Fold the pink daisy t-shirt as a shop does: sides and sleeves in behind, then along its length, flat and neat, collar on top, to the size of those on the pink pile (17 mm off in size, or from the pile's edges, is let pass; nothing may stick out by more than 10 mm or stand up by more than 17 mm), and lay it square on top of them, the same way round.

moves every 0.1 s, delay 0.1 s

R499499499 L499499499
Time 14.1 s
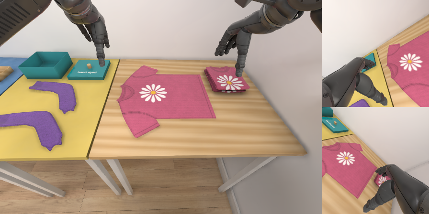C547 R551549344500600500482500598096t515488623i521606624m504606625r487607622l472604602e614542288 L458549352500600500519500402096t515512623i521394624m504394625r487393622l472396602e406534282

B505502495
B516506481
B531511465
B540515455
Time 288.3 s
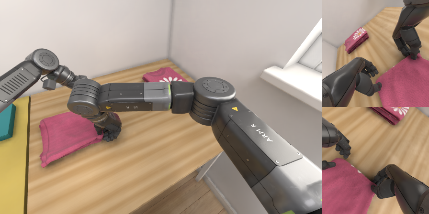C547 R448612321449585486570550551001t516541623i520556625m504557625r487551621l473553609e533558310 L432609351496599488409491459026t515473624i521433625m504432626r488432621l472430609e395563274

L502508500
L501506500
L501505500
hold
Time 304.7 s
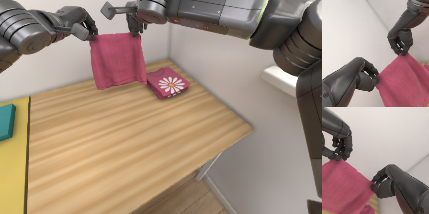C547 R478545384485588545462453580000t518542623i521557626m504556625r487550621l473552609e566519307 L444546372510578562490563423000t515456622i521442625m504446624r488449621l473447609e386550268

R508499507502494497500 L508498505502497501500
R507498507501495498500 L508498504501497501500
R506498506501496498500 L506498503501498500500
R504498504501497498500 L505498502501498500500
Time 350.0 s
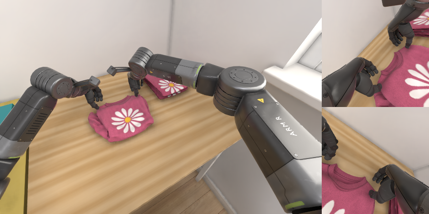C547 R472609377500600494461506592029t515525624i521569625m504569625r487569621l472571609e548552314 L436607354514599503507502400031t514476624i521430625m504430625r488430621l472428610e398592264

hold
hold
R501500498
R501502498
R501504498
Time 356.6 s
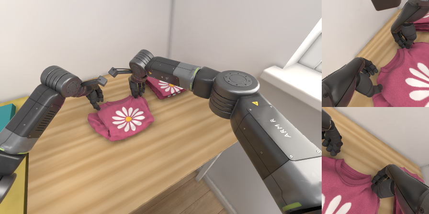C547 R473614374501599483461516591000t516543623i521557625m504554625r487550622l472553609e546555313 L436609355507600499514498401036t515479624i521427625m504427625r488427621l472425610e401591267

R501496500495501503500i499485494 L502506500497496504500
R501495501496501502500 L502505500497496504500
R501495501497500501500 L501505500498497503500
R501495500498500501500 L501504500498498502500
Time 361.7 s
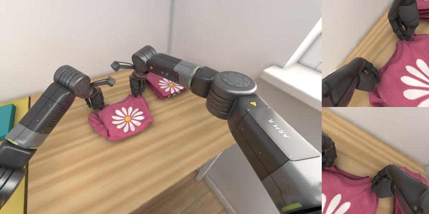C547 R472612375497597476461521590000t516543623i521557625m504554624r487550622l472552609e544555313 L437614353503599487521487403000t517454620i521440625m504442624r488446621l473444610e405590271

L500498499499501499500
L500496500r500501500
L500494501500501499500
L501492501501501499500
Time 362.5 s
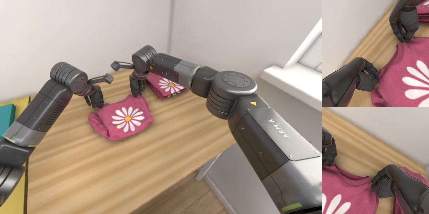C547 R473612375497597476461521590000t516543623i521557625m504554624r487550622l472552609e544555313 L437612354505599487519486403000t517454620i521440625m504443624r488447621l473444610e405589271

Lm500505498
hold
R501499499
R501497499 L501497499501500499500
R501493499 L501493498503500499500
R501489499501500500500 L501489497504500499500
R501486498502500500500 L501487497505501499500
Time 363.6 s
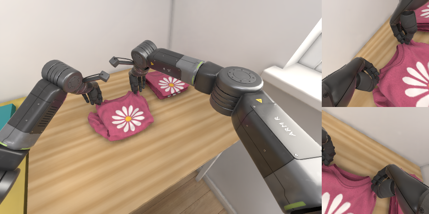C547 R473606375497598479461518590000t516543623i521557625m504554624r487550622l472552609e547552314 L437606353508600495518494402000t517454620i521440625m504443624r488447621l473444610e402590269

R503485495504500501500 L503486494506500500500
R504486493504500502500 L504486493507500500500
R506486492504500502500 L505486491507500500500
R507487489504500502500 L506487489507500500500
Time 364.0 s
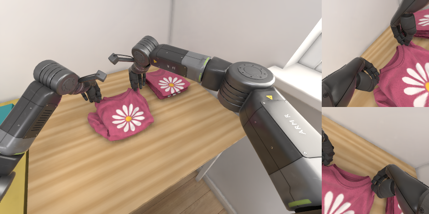C547 R474601373495599484461513591000t516543623i521557625m504554625r487550622l472552609e552549314 L438601352509600504518502402000t517454620i521440625m504443624r488447621l473444610e400590267

R508489488504500502500 L507489488506500500500
R508490487504500502500 L508490487505500501500
R508491487504500502500 L508491487505500501500
R507492487504500502500 L508493487505500501500
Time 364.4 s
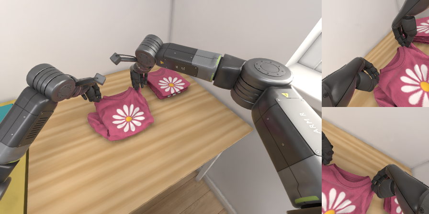C547 R476597370493599490461507592000t516543623i521557625m504554625r487550622l472552609e559547314 L440597348508599512518511402000t517454620i521440625m504443624r488447621l473444610e399592264

R507494488503500501500 L507494487504500500500
R507495489503500501500 L507495488503501500500
R505496491 L505496492
L503498496501500501500
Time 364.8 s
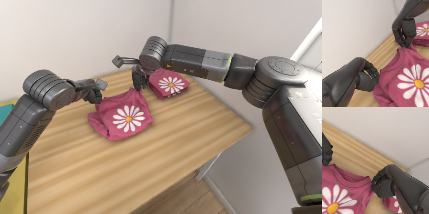C547 R478595365491599494461502592000t516543623i521557625m504554625r487550622l472552609e566546313 L443594344508598518517517403000t517454620i521440625m504443624r488447621l473444610e398594262

R501498498
L500499499500500500500
hold
hold
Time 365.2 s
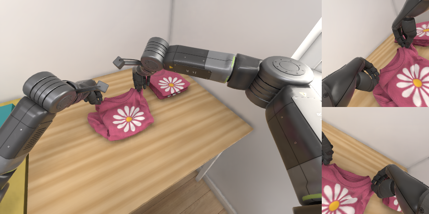C547 R479594364491599495461501592000t516543623i521557625m504554625r487550622l472552609e567545313 L443594343507598519517518403000t517454620i521440625m504443624r488447621l473444610e397594262

hold
B498499500
B491497500
B480493500
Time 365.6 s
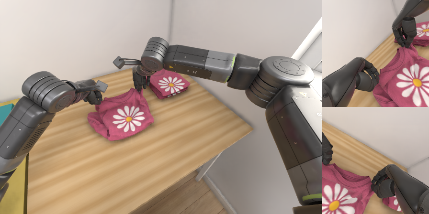C547 R479594364491599495461501592000t516543623i521557625m504554625r487550622l472552609e567545313 L443594343508598519517517403000t517454620i521440625m504443624r488447621l473444610e397594262

B469489500
R503496496501500501500 B459485500
B450481500
B444479500
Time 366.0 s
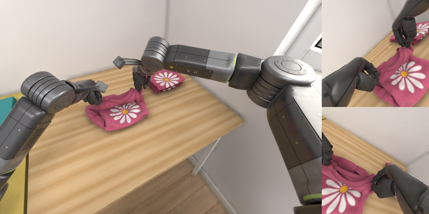C547 R479594364490599495461501592000t516543623i521557625m504554625r487550622l472552609e567545315 L444594342508598519517517403000t517454620i521440625m504443624r488447621l473444610e396594264

B439477500
B437477500
B436477500
B437477500
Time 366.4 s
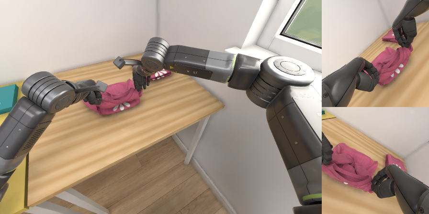C547 R479594364490599495461500592000t516543623i521557625m504554625r487550622l472552609e566545316 L443594343507598519517517403000t517454620i521440625m504443624r488447621l473444610e395594265

B440478500
B446480500
B454483500
B462486500
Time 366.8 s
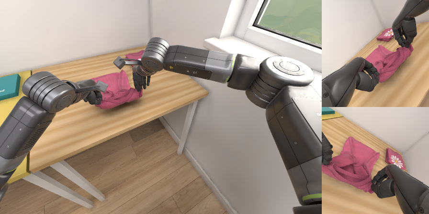C547 R479594365490599496461500592000t516543623i521557625m504554625r487550622l472552609e565546317 L443594343507598519517518403000t517454620i521440625m504443624r488447621l473444610e395594265

B472490500
B484494500
hold
hold
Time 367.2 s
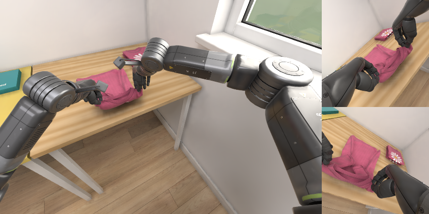C547 R479594365490599496461500592000t516543623i521557625m504554625r487550622l472552609e566546315 L443594343507598519517518403000t517454620i521440625m504443624r488447621l473444610e397594263

hold
hold
hold
hold
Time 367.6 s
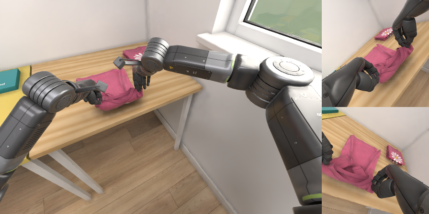C547 R479594364490599495461501592000t516543623i521557625m504554625r487550622l472552609e567545313 L443594343508598519517517403000t517454620i521440625m504443624r488447621l473444610e398594262

hold
hold
hold
hold
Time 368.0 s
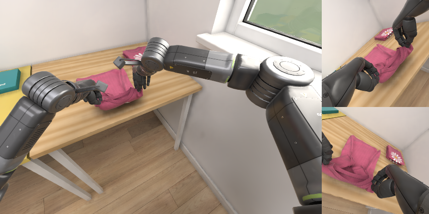C547 R479594365490599495461500592000t516543623i521557625m504554625r487550622l472552609e567545313 L443594343508598519517517403000t517454620i521440625m504443624r488447621l473444610e397594262

hold
R502500497502500501500 L502500497502500500500
R503502496503500501500 L503503495503500501500
R504505494504500502500 L503505494505500501500
R504506493505500502500 L503506493505500501500
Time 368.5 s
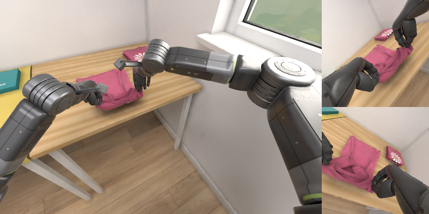C547 R479595364489599497461498592000t516543623i521557625m504554625r487550622l472552609e569546313 L444595342507598521517519403000t517454620i521440625m504443624r488447621l473444610e397595261

R505508492506500502500 L504507493506500501500
R505508492506500502500 L505508492506500501500
R506509492506500502500 L505509492506500501500
R505510491506500503500 L505511491506499501500
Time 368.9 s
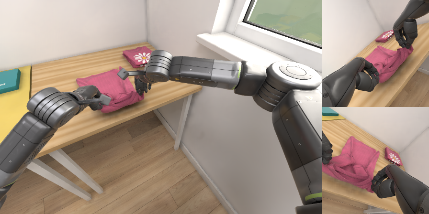C547 R481598362487599504461491592000t516543623i521557625m504554625r487550622l472552609e573548312 L445598340506596528517527405000t517454620i521440625m504443624r488447621l473444610e396598257

R505512491505500502500 L505512491506500501500
R505512491504500502500 L505512491505500501500
R506511492504500502500 L504512491504500501500
R505512491504500502500 L504512491504500501500
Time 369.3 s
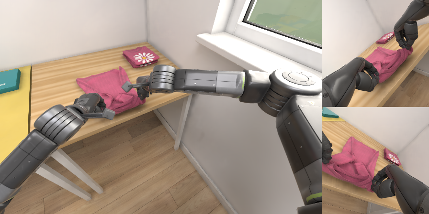C547 R483602359484598511461483591000t516543622i521557625m504554625r487550622l472552609e577552312 L447602337505594535517534407000t517454620i521440625m504443624r488447621l473444610e396603251

R505513492503500501500 L504512492504500501500
R504512492503500501500 L504512493
R504511494 L504511493502500500500
R504510494502500501500 L504510494502500500500
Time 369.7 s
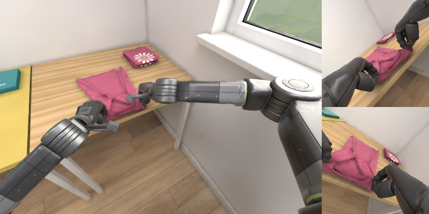C547 R484607357482597516462478590000t516543622i521557625m504554625r487550622l472552609e580556311 L448607335504592539516538409000t517454620i521440625m504443624r488447621l473444610e396606246

R503509495 L503509494502500500500
R503507495501500501500 L502508496
R502504497 L501505497
hold
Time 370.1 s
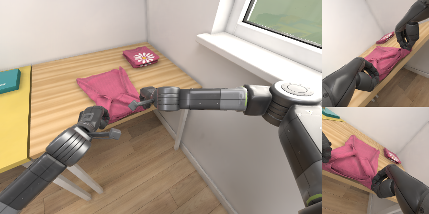C547 R485611355481597518462476589000t516543622i521557625m504554625r487550622l472552609e581559310 L449611333504591541516540410000t517454620i521440625m504443624r488447621l473444610e396608242

hold
hold
R501499498500500499500 L501499498
R501499497499500499500 L502499496499500501500
R502500495498500498500 L503499495498500501500
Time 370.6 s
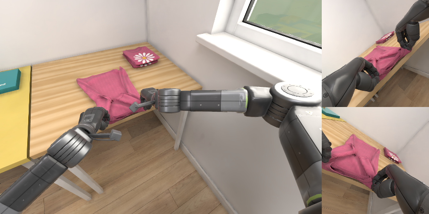C547 R486612354481597518462476589000t516543622i521557625m504554625r487550622l472552609e582559310 L449612332504591541516540410000t517454620i521440625m504443624r488447621l473444610e396609242

R503500494497500498500 L504499494497500501500
R504500494497500497500 L504500494497500500500
R504500494497500498500 L504500494497500500500e500498505
R503500495497500498500 L503500495497499500500e500498504
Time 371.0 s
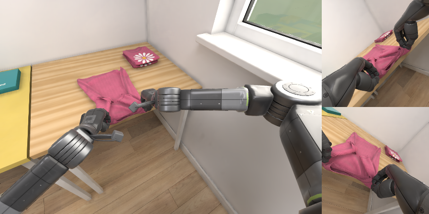C547 R487612353484598514461481590000t516543622i521557625m504554625r487550622l472552609e582558310 L451612330503592538516537408000t517454620i521440625m504443624r488447621l473444610e397609243

R502500496497500498500 L502499495t501488495
R502499497t501514494i500489496m500497498r500502500l500502500 L503499496498500500500t500490496i499512496m500504499
R502500496498500499500t500502500i500496499m500501500r500506500l499506500 L502500496498500500500t500491497
R502500496498500499500t499491502i500503500m500506501r500510500l500510500 L502499497498500500500t500496499i500509497m500503499r500498500l500499500
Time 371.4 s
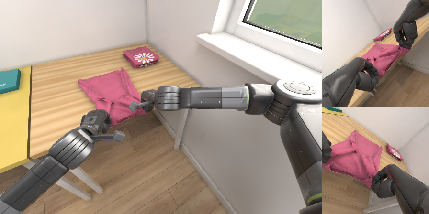C547 R488613351486598511461484591000t516543623i521557625m504554624r487551621l472553609e582557310 L452613329503594535517534407000t517454621i521440625m504443625r488447621l473444610e397608244

R502499497498500499500i500502500m500505501r500507500l500507500 L502499497498500500500t499506502i500503499m500499500r500495500l500495500
R502499497498500499500t499486501i500507500m500509500r500508500l500508500 L502499497498500500500t498514503i500496500m500494500r500491500l500492500
R502499497t499496500i500502500m500502500r500502500l500502500 L502499497498500500500t498512503i500498500m500496501r500494500l500494500
R502499497498500499500t500494500i500506500m500506500r500506500l500506500 L502499497498500500500t499513502i500492501m500492501r500492500l500493500
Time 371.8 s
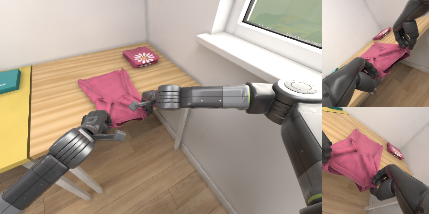C547 R488613350487599508461488591015t515531624i521561625m504562625r487561621l472563609e582556310 L452613328503595532517532407008t515463623i521440625m504440625r488440621l473438610e398608245

R501499497t500499500i500502500m500502500r500503500l501503500 L502499497498500499500t500504500i500498500m500498500r500497500l500497500
R501499497498500499500t500495500i500506500m500506500r500506500l500506500 L502499496498500499500t500506500i500494500m500495500r500494500l500494500
R501499496l500504500 L501499497498500499500
R501499497499500500500i500503500m500503500 L501499498m500497500
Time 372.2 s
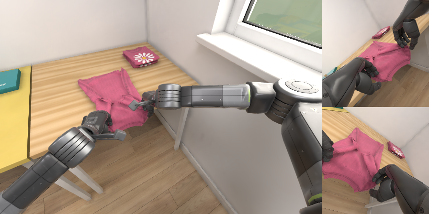C547 R489613349489599506461490591023t515528624i521566625m504566625r487567621l472568609e582556310 L453613327503595530517529406022t515472624i521434625m504434625r488434621l473432610e398608246

hold
hold
hold
hold
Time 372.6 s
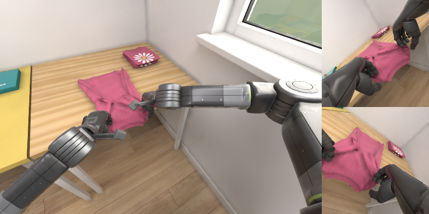C547 R489613349488599505461491591027t515526624i521568625m504568625r487568621l472570609e582556310 L453613327504596529517528406026t514474624i521432625m504432625r488432621l473430610e398608246

hold
hold
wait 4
R500493500t500498500i500502500m500502500r500502500l500502500 L500492499499500501500t501502500i500499500m500498500r500499500l500498500
R500487500499500499500 L500486499i500498500r500498500
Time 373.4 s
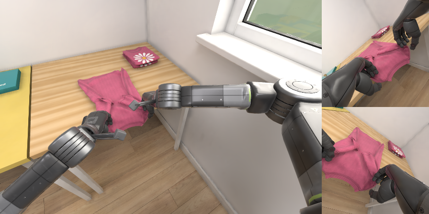C547 R489613349488599505461491591027t515526624i521568625m504568625r487568621l472570609e582556310 L453613327504596529517528406027t514474624i521432625m504432625r488432621l473430610e398608246

R500480500 L499479499498501501500m500498500
R500479500499500498500 L498478499t500501500
R500478500 L497476500498501501500
R499477502499500498500 L497478501497501501500
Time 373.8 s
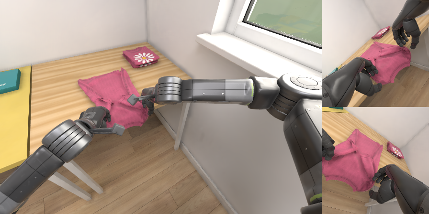C547 R489607349490599504461492592030t514524624i521570625m504570625r487570621l472572609e582552310 L452607326503596527516526405030t515476624i521430625m504430625r488430621l472428610e398606250

R499478504499501498500 L494478502496502501500
R497477507500501498500 L491478504496502501500
R496479510500502498500 L487478506497502501500
R495480513500502498500 L484480508497502502500
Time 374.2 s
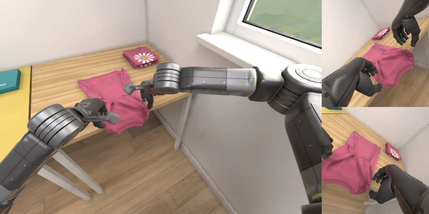C547 R489600350492600503461494592030t514524624i521570625m504570625r487570621l472572609e580547311 L451600327502597523514522404031t515476624i521430625m504430625r488430621l472428610e398601256

R493482516500502497500 L481482510497503502500
R493483518500503497500 L480484510496503502500
R492486519500503497500 L479486511497503502500
R493488519500503498500 L480489510497503502500
